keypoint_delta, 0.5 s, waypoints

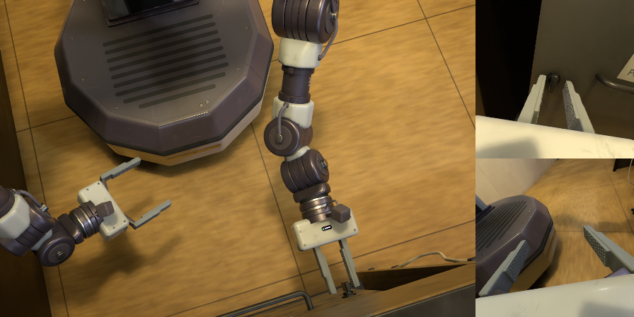R -187 994 202, 74 37 56, 60 2 -80, 104. L 191 879 -15, 28 0 -96, -96 -1 -28, 32. Camera 1276, 0 97 25, 100 0 0

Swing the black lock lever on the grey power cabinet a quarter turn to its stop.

R500500500500500501500500500 L500501500531500508470499490
